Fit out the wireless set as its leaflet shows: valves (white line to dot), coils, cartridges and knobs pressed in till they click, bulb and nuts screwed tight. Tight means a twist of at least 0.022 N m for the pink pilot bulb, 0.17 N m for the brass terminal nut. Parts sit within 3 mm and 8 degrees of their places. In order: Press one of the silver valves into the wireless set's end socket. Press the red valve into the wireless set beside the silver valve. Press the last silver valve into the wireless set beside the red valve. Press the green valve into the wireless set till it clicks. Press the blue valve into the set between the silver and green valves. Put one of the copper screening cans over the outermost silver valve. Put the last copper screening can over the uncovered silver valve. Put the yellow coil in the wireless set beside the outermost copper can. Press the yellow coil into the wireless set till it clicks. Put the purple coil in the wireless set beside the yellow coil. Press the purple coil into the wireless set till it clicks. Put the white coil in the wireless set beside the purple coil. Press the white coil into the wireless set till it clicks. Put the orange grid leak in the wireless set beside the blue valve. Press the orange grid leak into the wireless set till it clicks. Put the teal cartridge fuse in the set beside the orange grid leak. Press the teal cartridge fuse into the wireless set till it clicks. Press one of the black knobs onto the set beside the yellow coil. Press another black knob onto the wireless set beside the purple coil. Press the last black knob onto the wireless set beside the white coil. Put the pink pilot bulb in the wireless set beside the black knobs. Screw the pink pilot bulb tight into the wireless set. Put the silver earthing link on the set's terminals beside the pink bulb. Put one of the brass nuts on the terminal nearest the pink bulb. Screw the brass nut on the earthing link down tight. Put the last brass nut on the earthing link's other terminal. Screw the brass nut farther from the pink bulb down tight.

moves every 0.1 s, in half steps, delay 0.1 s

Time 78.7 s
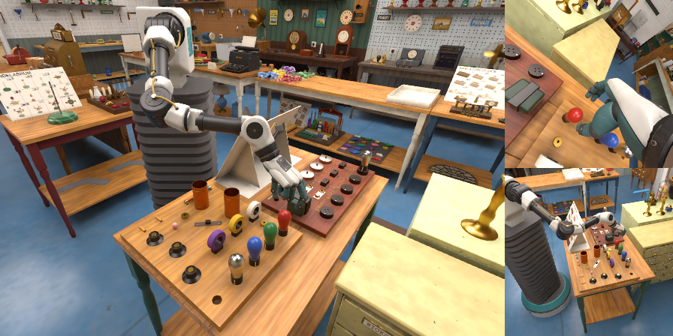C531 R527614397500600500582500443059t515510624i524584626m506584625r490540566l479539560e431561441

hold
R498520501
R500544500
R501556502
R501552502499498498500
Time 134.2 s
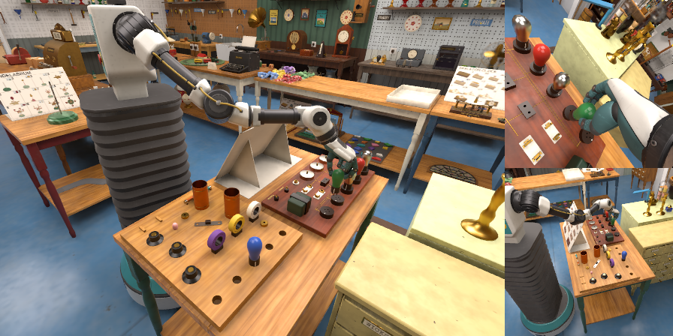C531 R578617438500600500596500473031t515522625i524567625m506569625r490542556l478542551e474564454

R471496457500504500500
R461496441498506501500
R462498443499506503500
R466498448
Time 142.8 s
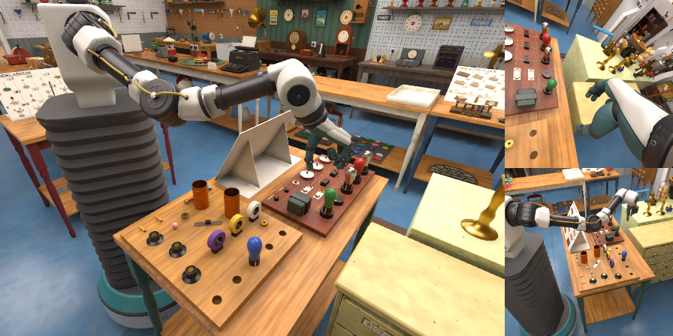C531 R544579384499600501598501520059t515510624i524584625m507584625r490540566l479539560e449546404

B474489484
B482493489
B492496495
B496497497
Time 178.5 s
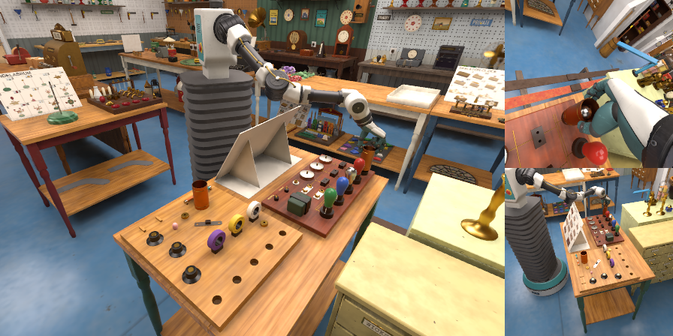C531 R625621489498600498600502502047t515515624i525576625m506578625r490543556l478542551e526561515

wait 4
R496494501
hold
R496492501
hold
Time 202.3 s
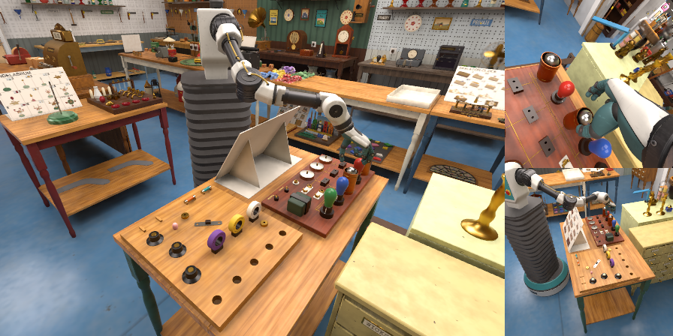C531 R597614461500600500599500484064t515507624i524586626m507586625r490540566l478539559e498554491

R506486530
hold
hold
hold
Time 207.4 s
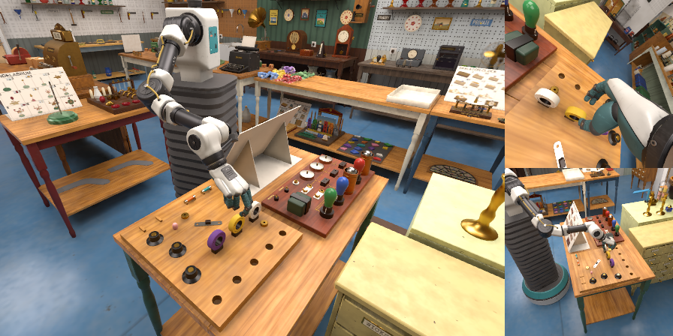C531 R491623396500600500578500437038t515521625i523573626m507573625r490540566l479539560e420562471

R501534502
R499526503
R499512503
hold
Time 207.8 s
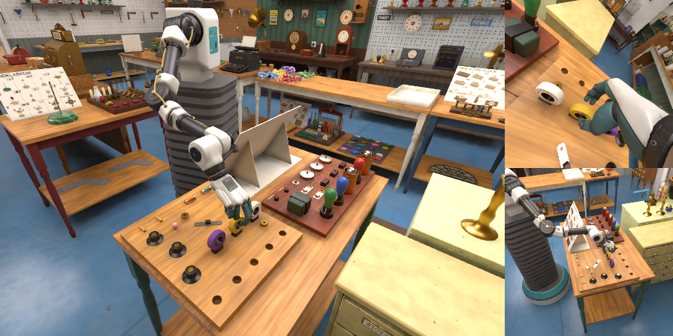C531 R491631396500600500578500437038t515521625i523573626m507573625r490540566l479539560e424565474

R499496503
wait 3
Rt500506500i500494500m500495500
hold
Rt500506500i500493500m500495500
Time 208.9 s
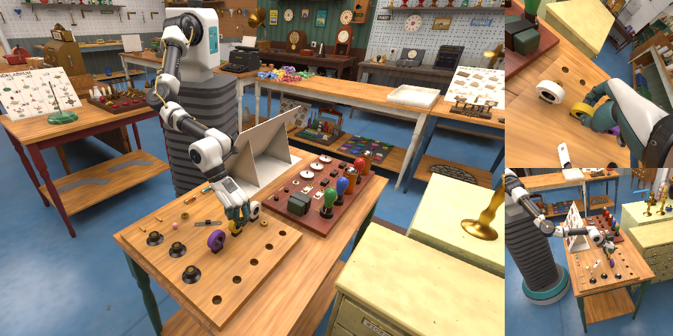C531 R491632396500600500578500437019t515529625i523562626m506565625r490540566l479539560e425566474

Rt500500499i500498499m500495500
Rt500500499m500495500
Rt500507498i500494498m500499499
Rt501515496i499492498m500498498r500500498l500500498
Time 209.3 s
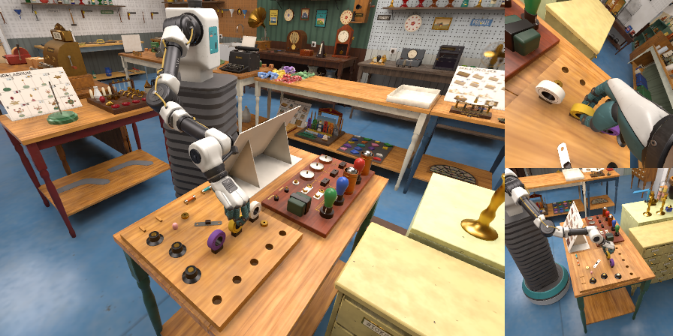C531 R491632396500600500578500437016t515529625i524560626m507560626r490540566l479539560e425566474

Rt501520494i498490497m499495497r500500497l501500497
Ri498490497m499493497r500500497
Rt503518495i498489497r500500497l501501497
R499490504r500500497
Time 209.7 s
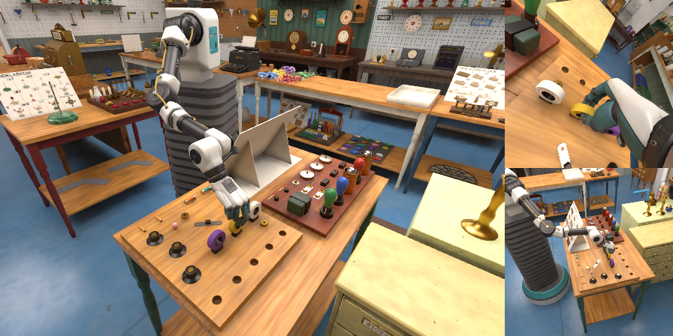C531 R491632396500600500578500437013t514532624i524559626m506561625r490540563l479539557e425566474

R499462503r500500497l500500498
R501430502r500500497l500500498
R506402500
R516392499r500501497l500501498
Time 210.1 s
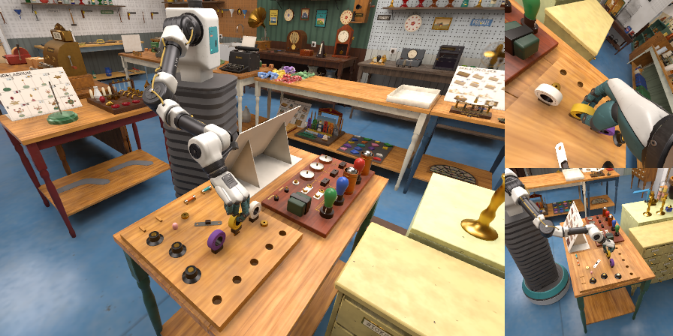C531 R491626396500600499578500437013t515532625i524559626m506561625r490540560l479540554e421563472

R539398491
R562414484
R575436479r499501499l500501499
R571456480
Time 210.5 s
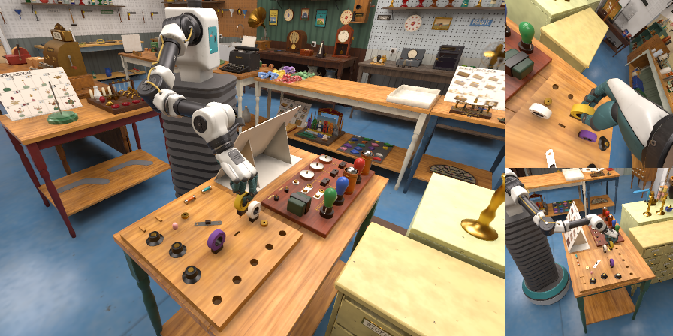C531 R498606393500600500578500437013t515532625i524559626m506561625r490541557l479541552e425557468

R545474489
R516488499r500502499l500500499
hold
hold
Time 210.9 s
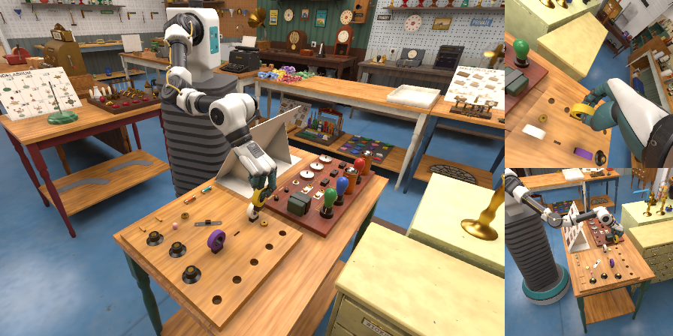C531 R508601390500600500578500437013t515532625i524559626m506561625r490542556l478542551e440558469

R497494503
hold
hold
B502504500
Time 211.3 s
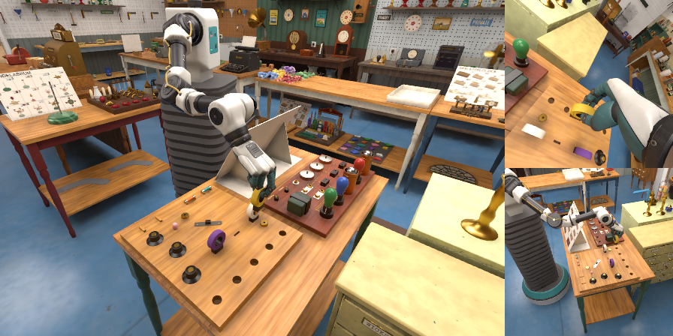C531 R507601390500600500578500437013t515532625i524559626m506561625r490543556l478542551e440558469

B505512500
B508521500
B511529500
Rt504518495i497488496 B514537499
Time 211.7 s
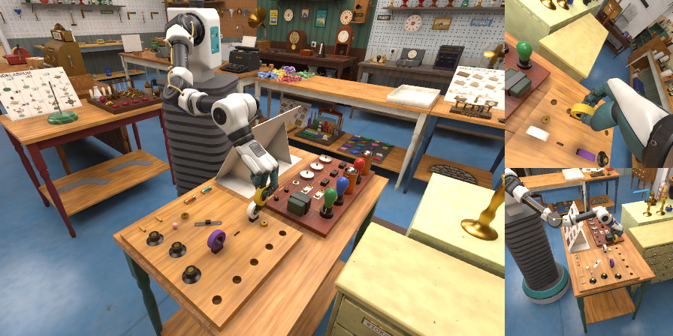C531 R510601393500600500578500437013t515532625i524559626m506561625r490543556l478542551e443558473

B517544499
B519550500
B521555500
B523558500
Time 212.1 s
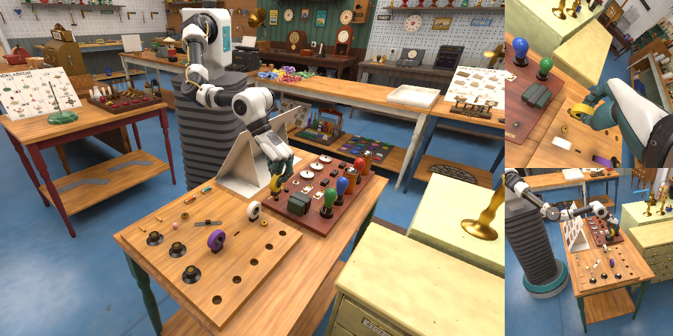C531 R523601410500600500578500437013t515532625i523559627m506560625r490543556l478542551e455558489

B524561500
B525563500
B525564499
B524562499
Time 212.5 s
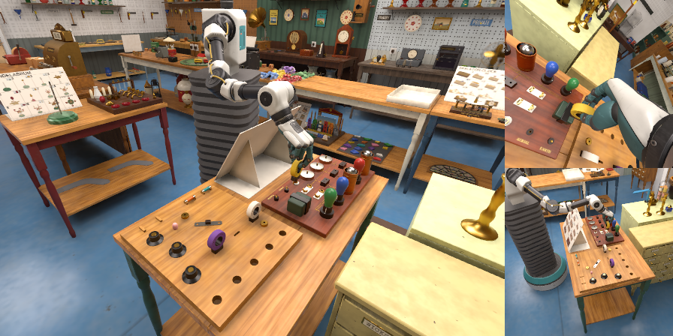C531 R542601431500600500578500437013t515532625i523559627m506560625r490543556l478542551e474558511

B524562500
B523559500
B521555500
B519549500
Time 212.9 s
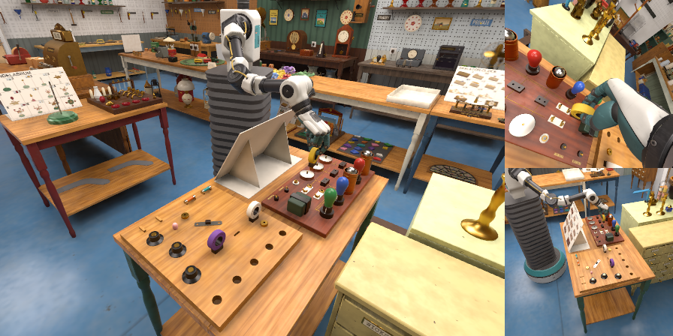C531 R560601454500600500577500437013t515532625i523559627m506560625r490543556l478542551e493558533

B517544500
B514535499
B511528499
B508521500
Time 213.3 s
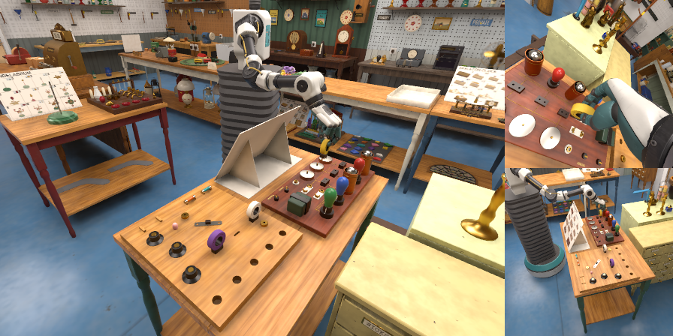C531 R573601470500600500577500437013t515532625i523559627m506560625r490543556l478542551e506558549

B504512500
hold
hold
hold
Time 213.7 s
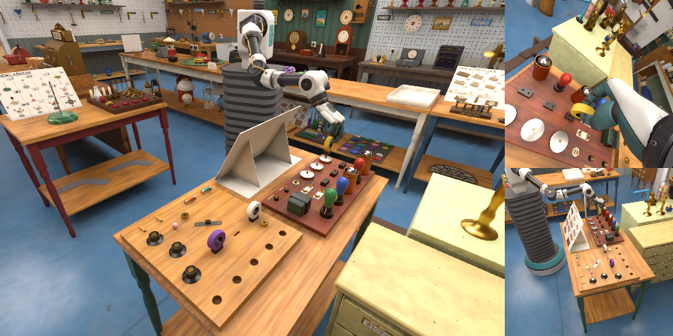C531 R577601475500600500577500437013t515532625i523559627m506560625r490543556l478542551e510557554

hold
hold
Rt502518494
hold
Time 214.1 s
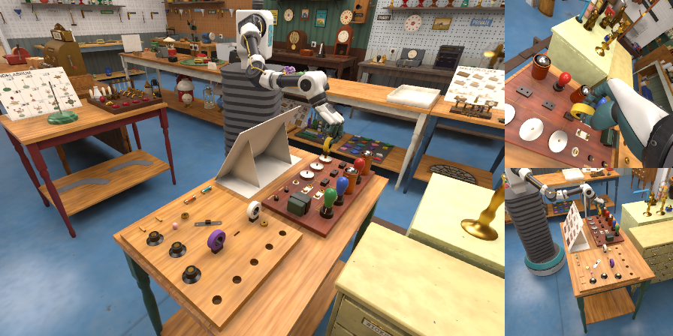C531 R577601474500600500577500437013t515532625i523559627m506560625r490543556l478542551e510558554

hold
hold
hold
hold
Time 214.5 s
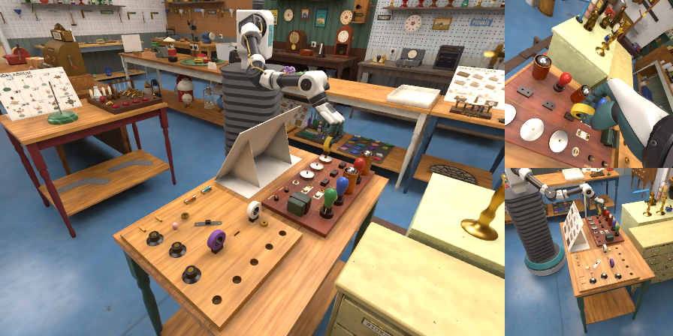C531 R577601474500600500577500437013t515532625i523559627m506560625r490543556l478542551e510558554

R518506521500502500500
R536520539
R554534556500504500500
R560536560500506500500
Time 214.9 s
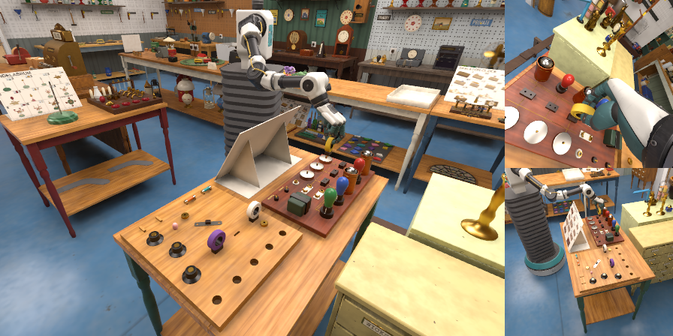C531 R580603478500600500577500436013t515532625i523559627m506560625r490543556l478542551e511560556

R565540563500506500500
R565538563
R560536560500504500500
R554532554497506499500
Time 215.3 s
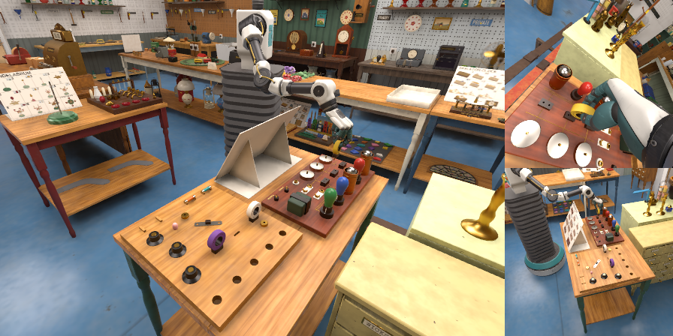C531 R593612489500600500575500433013t515532625i523559627m506560625r490543556l478542551e520568564

R547528547
R539524542500504500500
R530516532
R523512526
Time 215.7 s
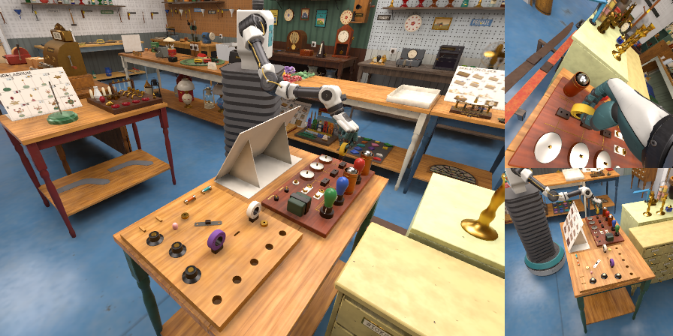C531 R603618498500600500572500431013t515532625i523559627m506560625r490543556l478542551e528572571

R511504515
hold
hold
R499496503
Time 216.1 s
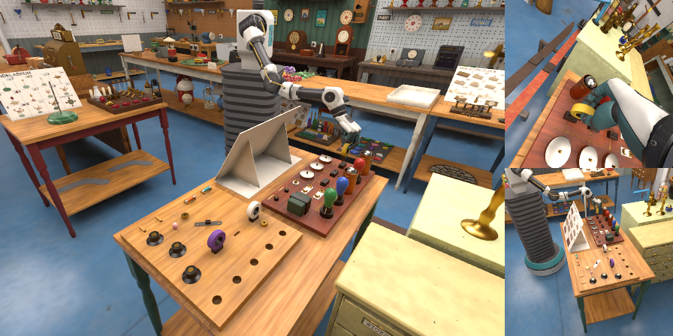C531 R606620501500600500572500431013t515532625i523559627m506560625r490543556l478542551e530572573

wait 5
R497496503
hold
hold
R497494503
hold
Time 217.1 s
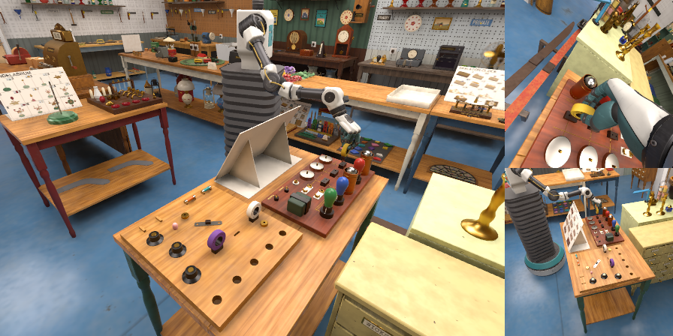C531 R606621501500600500572500431013t515532625i523559627m506560625r490543556l478542551e530573573

hold
R499496503
R498500501
R499504498501500497500
R499506498503498497500
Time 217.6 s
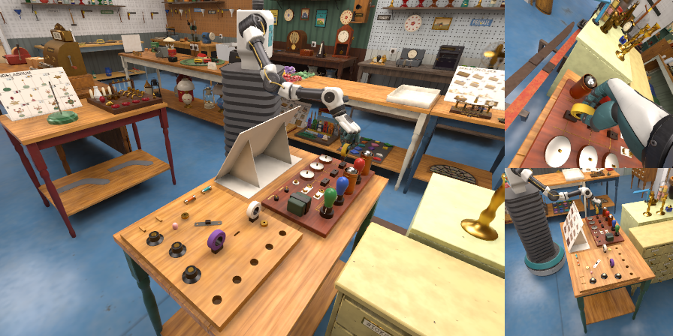C531 R606621501500600500572500431013t515532625i523559627m506560625r490543556l478542551e530573573

R497506499503498497500
R496504501
R499504503
R499504503
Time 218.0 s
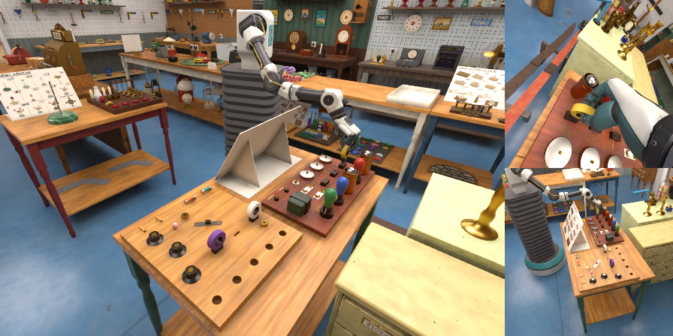C531 R606623501502600502573500431013t515532625i523559627m506560625r490543556l478542551e530572573

R499504504
R497508505
R497512505
R499496503
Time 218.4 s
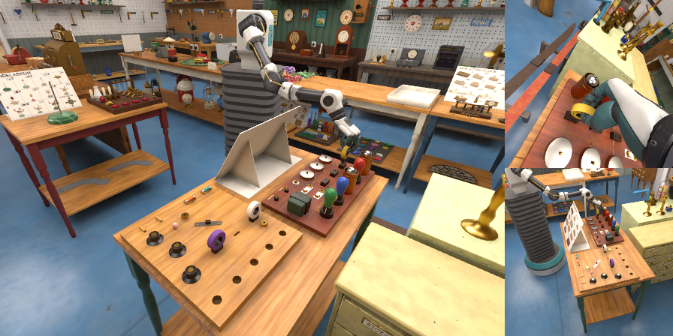C531 R606623500502600501573499431013t514532625i523559627m506560625r490543556l478542551e531572573

hold
hold
hold
hold
